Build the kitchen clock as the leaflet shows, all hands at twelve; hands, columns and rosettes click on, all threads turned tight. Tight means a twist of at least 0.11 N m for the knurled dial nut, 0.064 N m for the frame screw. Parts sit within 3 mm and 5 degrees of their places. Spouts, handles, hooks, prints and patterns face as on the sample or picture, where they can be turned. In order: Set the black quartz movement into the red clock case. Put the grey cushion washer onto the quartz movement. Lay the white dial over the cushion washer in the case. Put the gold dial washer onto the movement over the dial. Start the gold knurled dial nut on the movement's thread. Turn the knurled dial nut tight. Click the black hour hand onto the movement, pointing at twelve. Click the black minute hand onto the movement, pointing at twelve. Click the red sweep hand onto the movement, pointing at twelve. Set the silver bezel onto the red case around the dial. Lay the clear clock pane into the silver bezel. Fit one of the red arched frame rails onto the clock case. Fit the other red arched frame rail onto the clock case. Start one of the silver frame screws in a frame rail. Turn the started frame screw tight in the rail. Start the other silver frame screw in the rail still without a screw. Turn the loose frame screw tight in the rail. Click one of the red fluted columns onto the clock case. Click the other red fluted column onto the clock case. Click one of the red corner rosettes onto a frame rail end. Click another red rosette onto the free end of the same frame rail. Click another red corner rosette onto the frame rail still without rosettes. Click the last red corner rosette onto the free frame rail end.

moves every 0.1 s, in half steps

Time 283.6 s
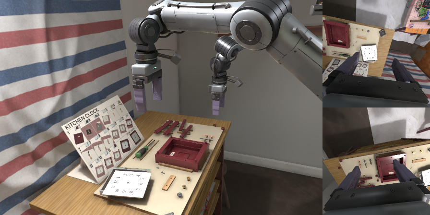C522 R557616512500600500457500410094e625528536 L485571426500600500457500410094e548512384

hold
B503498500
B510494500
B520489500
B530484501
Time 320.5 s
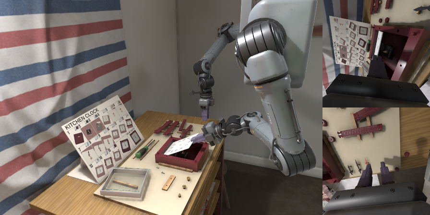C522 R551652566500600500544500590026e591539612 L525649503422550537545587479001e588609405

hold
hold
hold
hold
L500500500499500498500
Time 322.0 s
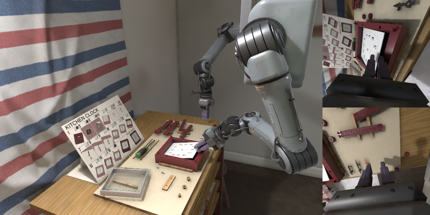C522 R551652566500600500544500590026e591539612 L530659501433567532560575472013e591609406

L507492497
L507492497
L513488494
L518484492
L513488494
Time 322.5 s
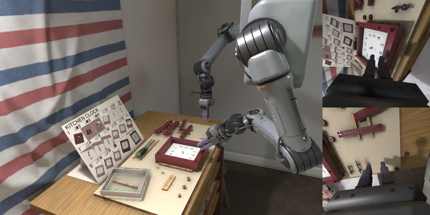C522 R551652566500600500544500590026e591539612 L534655499433567532560575472013e593607405

hold
hold
hold
L498484496496508502519
L495468494494518505500
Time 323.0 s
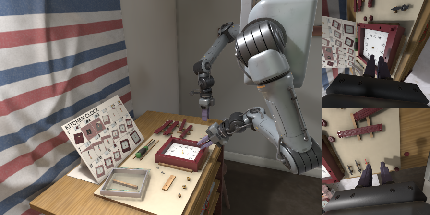C522 R551652566500600500544500590026e591539612 L533653499433566534558575468013e593607404

L491476486487534510500
L486492480483550515500e432502419
L482500475478564519500e399494397
L480500472475574522500
L484500470473578523500
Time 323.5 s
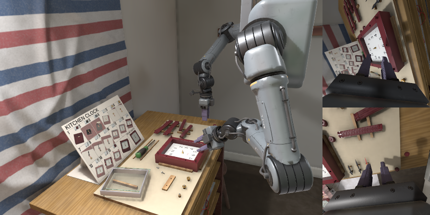C522 R551652566500600500544500590026e591539612 L529651493448565555516571431032e573605381

L485500467473578523500
L483502468473578523500
L485502467473578523500
L487504466472578522500
L487504462472578522500
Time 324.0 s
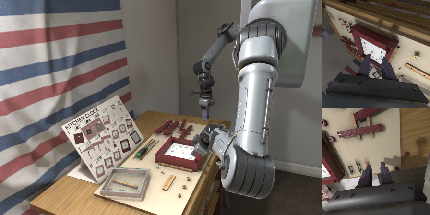C522 R551652566500600500544500590026e591539612 L526651484475572565453549427032e539588361

L484504461474578521500
L485506458472578522500e417448501
L483506459472576522500
L483504457472576522500
L483504457472578522500
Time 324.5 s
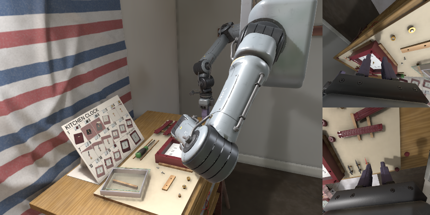C522 R551652566500600500544500590026e591539612 L521652471504587550403516480032e519575361

L481506458471578522500
L479504459471578522500
L478504457472578521500
L477504455471578522500
L477504460471576522500e445488556
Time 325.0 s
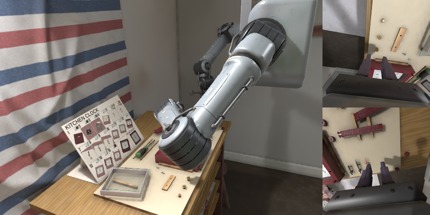C522 R551652566500600500544500590026e591539612 L515653459509598518413498550032e507574372

L478512466474570521500e439472554
L476524467477560517500e450474545
L486546475484544512500e467484537
L491560486490526507500e486500526
L497552493495512504500e500512513
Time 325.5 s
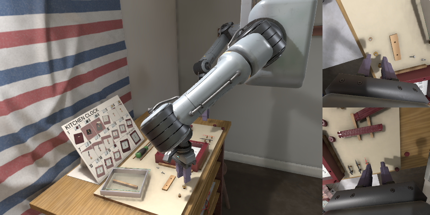C522 R551652566500600500544500590026e591539612 L510664452500600500442500582032e496569383

L499536498
L500518500500500500500
hold
hold
hold
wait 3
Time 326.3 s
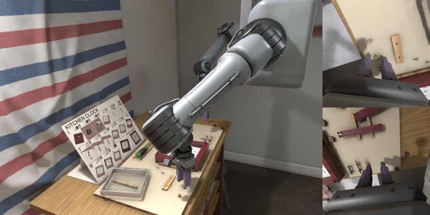C522 R551652566500600500544500590026e591539612 L510667452500600500443500582032e497571384

L502508499
L502518499
L502520499
L500518500
hold
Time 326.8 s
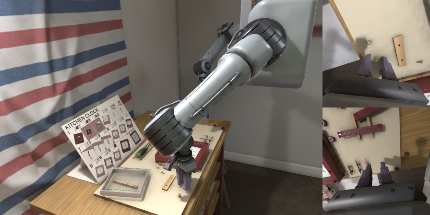C522 R551652566500600500544500590026e591539612 L510672451500600500443500582032e498573384

hold
hold
L500500500500500500468
hold
hold
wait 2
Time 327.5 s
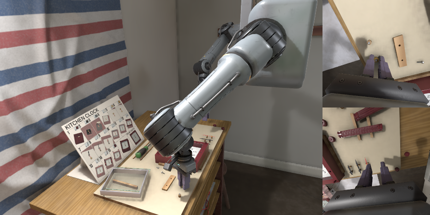C522 R551652566500600500544500590026e591539612 L511672451500600500443500582015e498573384

hold
hold
hold
L500486500
L502468504
L500446520500496500500
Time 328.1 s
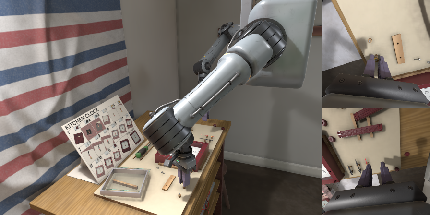C522 R551652566500600500544500590026e591539612 L511667452500600500443500582015e497572384

L501432541500490500500e468480541
L503444569499482498500e450474583
L506466594499476498500e444470618
L508484613497470499500e452468643
L509494624500468500500e466462655
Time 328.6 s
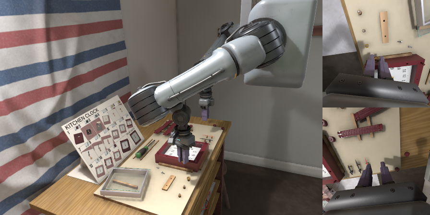C522 R551652566500600500544500590026e591539612 L512656476500600500426500568015e485565409

L508500628500468500500e482462652
L509502624500468500500e503480635
L508504613500470500500e516486616
L508512593500476500500e523496593
L504526566503484501500e523512560
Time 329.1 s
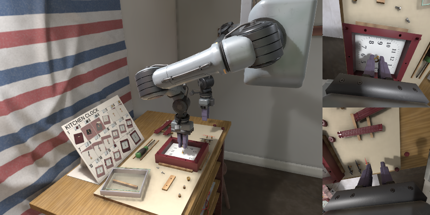C522 R551652566500600500544500590026e591539612 L514658507500600500411500546015e486559444

L505536540502490499500
L503524516500494500500
L500508504
hold
L499500498
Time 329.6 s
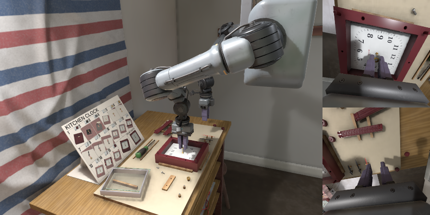C522 R551652566500600500544500590026e591539612 L515663510500600500409500542015e489562449

hold
hold
hold
L497502493
L491504486
L493512490
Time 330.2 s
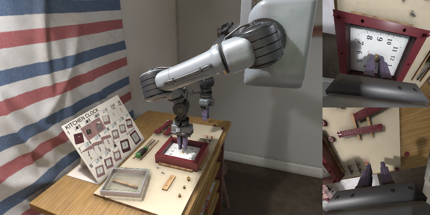C522 R551652566500600500544500590026e591539612 L514663509500600500409500542015e489562447

L498520496
L502524499
L500524500
L498514501
hold
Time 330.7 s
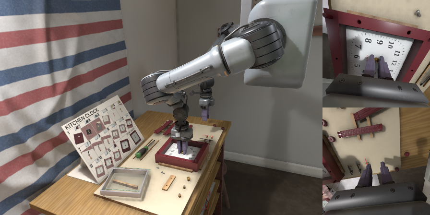C522 R551652566500600500544500590026e591539612 L514668508500600500409500543015e490565447

hold
L500500500500500500513
hold
hold
hold
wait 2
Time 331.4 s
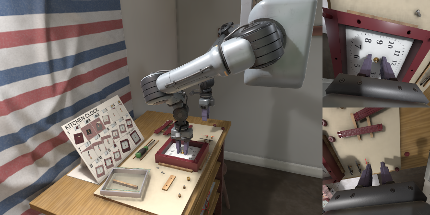C522 R551652566500600500544500590026e591539612 L513668508500600500409500543028e490565447

hold
hold
L500474487500494500500
L503452468500484500503
L502456437500470500500
L505474410500454500500e476492414
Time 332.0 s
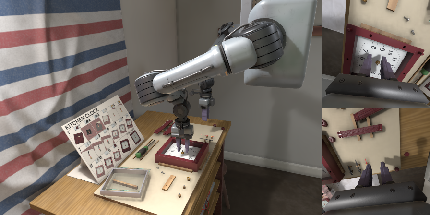C522 R551652566500600500544500590026e591539612 L514660498500600500403500526028e486563439

L507488387500442500500e481500392
L508498375499438498500e490506377
L508508379499440498500e500506381
L507516396500448500500
L504532428500464500500
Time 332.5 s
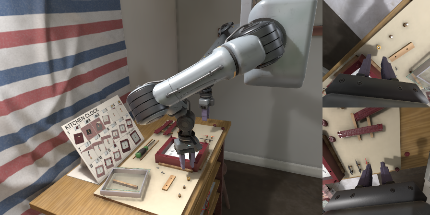C522 R551652566500600500544500590026e591539612 L516662467500600500404500473031e485563408

L504544456500478500500
L502530481500490500500
hold
hold
hold
hold
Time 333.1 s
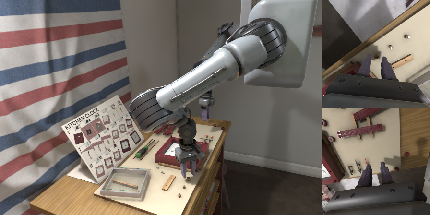C522 R551652566500600500544500590026e591539612 L516667463500600500406500467031e487566402

hold
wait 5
L500508500
L500518500500498500500
L500520500
L500518500
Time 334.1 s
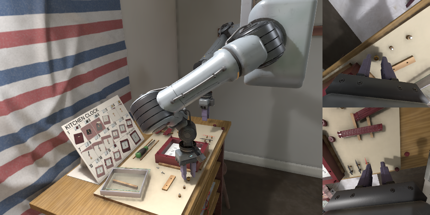C522 R551652566500600500544500590026e591539612 L516670464500600500406500466031e488568402

L500512500
L500504500
hold
L500500500500500500469
L500500500
hold
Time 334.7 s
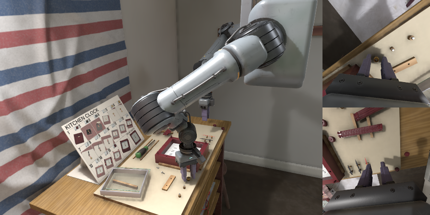C522 R551652566500600500544500590026e591539612 L516671463500600500406500466031e488568403

hold
hold
hold
hold
hold
L500484500
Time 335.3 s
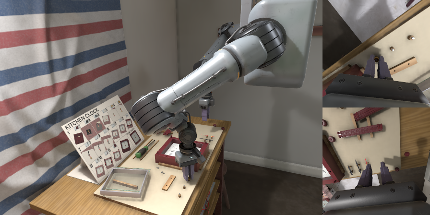C522 R551652566500600500544500590026e591539612 L516671463500600500406500466014e488568403

L500466504500498500500
L497444521498492501500e484478523
L495432542497486499500e479472545
L492444574499476498500e480476575
L491468599500466500500e484480604
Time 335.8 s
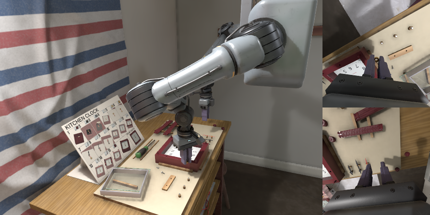C522 R551652566500600500544500590026e591539612 L515657476500600500412500452014e484563412

L490486617500458500500e493480622
L489496624500456500500e504484624
L489506615500460500500e516498607
L491514599500466500500e525512583
L494526569501476502500e526520556
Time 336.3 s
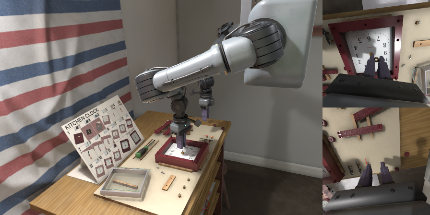C522 R551651566500600500544500590026e591539612 L512658506501600499435500424014e486561442

L495536542501486502500e520520535
L497526517502494499500
L500508504502498499500
hold
hold
hold
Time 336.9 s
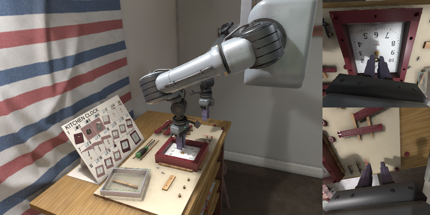C522 R551652566500600500544500590026e591539612 L512662510501600500439500421014e489564447

hold
hold
L506502495
L511504491
L510512493
L504518498
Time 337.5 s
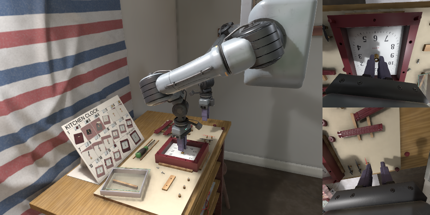C522 R551652566500600500544500590026e591539612 L513664509501600500439500421014e489565446

L500522500
L500520500499500503500
L500512500
L500506500500500500500
hold
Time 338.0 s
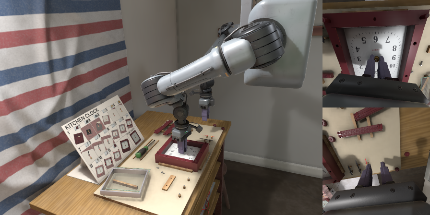C522 R551652566500600500544500590026e591539612 L513667509500600500439500421014e491567446

hold
L499504498500550500500
L500504500500600500500e493466523
L500502500498614501500
L500502500498616501500
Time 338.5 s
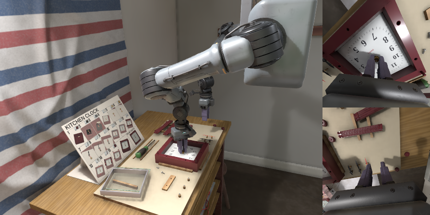C522 R551652566500600500544500590026e591539612 L513667509500600500405500468014e489561450

L501504497500618500500e496464526
L501504497500618500500
L501502497498616501500
L501502497498616501500e504460533
L501504497500616500500
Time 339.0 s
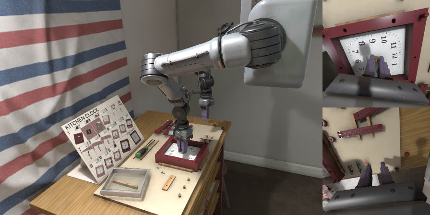C522 R551652566500600500544500590026e591539612 L514667509500600500438500579014e489551457

L501504497500616500500e505478520
L501502497498616501500e503496505
L501502497500616500500e501508497
L501504497500616500500e499502498
L501504497500616500500e502500504
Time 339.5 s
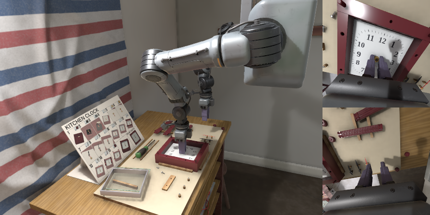C522 R551652566500600500544500590026e591539612 L514667509500600500543500590014e489548459

L499502498500618500500e501500502
L499504498500616500500e501500502
L499504498500616500500e500502500
L499502498500616500500e498502496
L499504498500616500500e501500502
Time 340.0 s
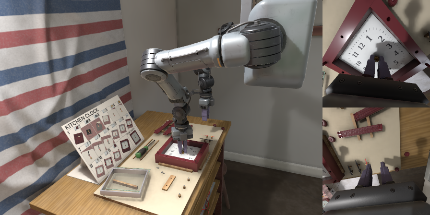C522 R551652566500600500544500590026e591540612 L514667508500600500600500501014e489548459

L499504498500616500500e501498502
L499504498500616500500e499500498
L499504498500616500500e500508496
L499504498500616500500e500510496
L500504500500616500500e503496505
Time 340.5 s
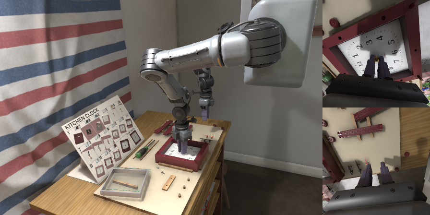C522 R551652566500600500544500590026e591539612 L513667509500600500544500410014e489548459

L500504500500616500500
L500504500500608500510
L500502500498566501500
L499502498498522501500
hold
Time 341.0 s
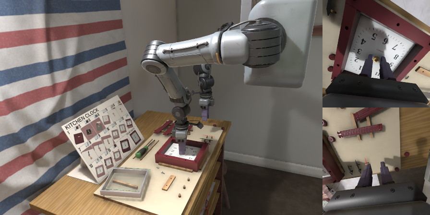C522 R551652566500600500544500590026e591539612 L513668508499600500482499402024e491542465

L500502500
hold
hold
hold
L500500500502452499500
L503500501502404499500e485546458
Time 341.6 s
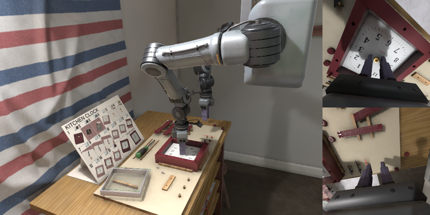C522 R551652566500600500544500590026e591539612 L513668509500600500508500400024e491544463

L499500498500390500500e487558453
L500500500500390500500
L500500500500388500500
L500500500500388500500
L500502500500388500500
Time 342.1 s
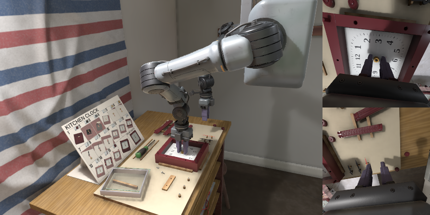C522 R551652566500600500544500590026e591539612 L513668509500600500592500460024e489557452

L500502500500388500500
L500500500500388500500
L500500500500388500500e506524489
L500500500500388500500
L501500502500390500500
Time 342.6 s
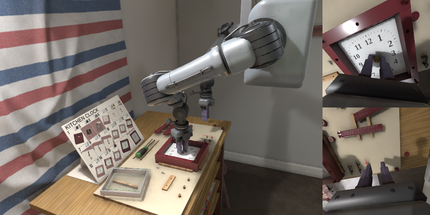C522 R551652566500600500544500590026e591539612 L513668509500600500579500562024e490566447

L500502500500390500500
L500500500498388501500
L500500500498388501500
L500500500501388502500e509520491
L500500500501388502500e499500498
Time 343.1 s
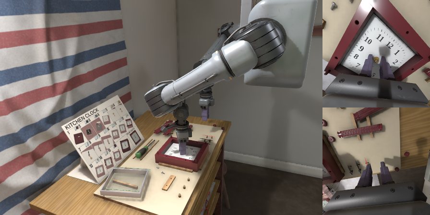C522 R551652566500600500544500590026e591539612 L513668508500600500483500599024e493574443

L500500500500388500500e498498501
L500500500500388500500e500500500
L502500499500388500500e499496503
L500500500500388500500e500500500
L500500500500388500500e500502500
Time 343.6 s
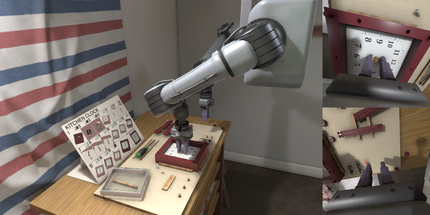C522 R551652566500600500544500590026e591539612 L513668508500600500405500532024e493573443

L500500500500388500500e501500502
L501500502500388500500e502502499
L500500500500388500500e500498500
L500500500500396500476
L498500501500434500500e503506497
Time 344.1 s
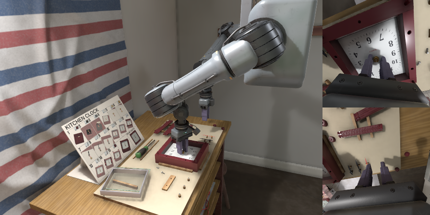C522 R551652566500600500544500590026e591539612 L513668509500600500422500437024e494574443

hold
L500498500
hold
L500500500
L500500500500508500500
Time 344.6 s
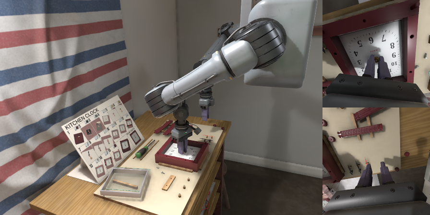C522 R551652566500600500544500590026e591539612 L514668509500600500424500435013e494574443

L500500500500548500500
L500500500500590500500
L500500500500608500500
L500500500500610500500e486464517
L500500500500612500500
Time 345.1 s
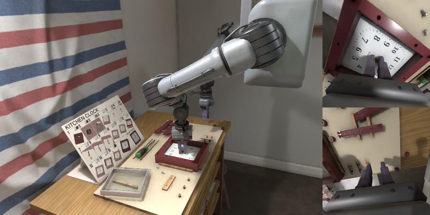C522 R551652566500600500544500590026e591539612 L514668509500600500402500518013e491568446

L500500500500612500500
L500500500500612500500
L500500500500612500500e493464523
L500500500500612500500
L500500500500612500500
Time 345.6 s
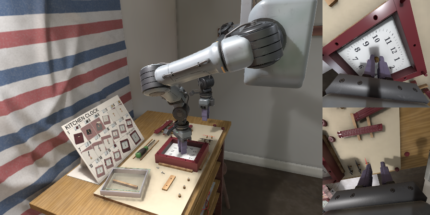C522 R551652566500600500544500590026e591539612 L514668509500600500469500595013e489559451

L500500500500612500500e499458531
L500500500500612500500
L500500500500612500500e501478517
L499500498498612501500e502496504
L500500500500612500500e500500500
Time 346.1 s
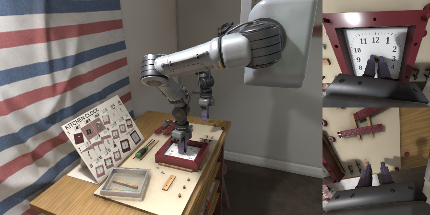C522 R551651566500600500544500590026e591539612 L514668508500600500569500572013e489551457

L500500500500612500500e501498502
L500500500500612500500e500500500
L500500500500612500500e501500502
L500500500500612500500e500500500
L500500500500612500500e501498502
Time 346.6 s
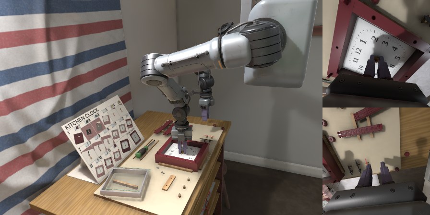C522 R551652566500600500544500590026e591539612 L514668508500600500596500474013e489551457

L500500500500612500500e501500502
L500500500500614500500e499504498
L500500500500614500500e500502500
L500500500500612500500e502492508
L500500500500612500500
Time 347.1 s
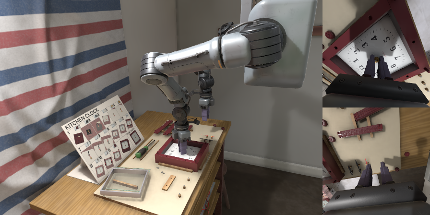C522 R551652566500600500544500590026e591539612 L514668508500600500522500402013e489550458

L500498500500604500510
L500498500500564500500
L500500500500522500500
hold
hold
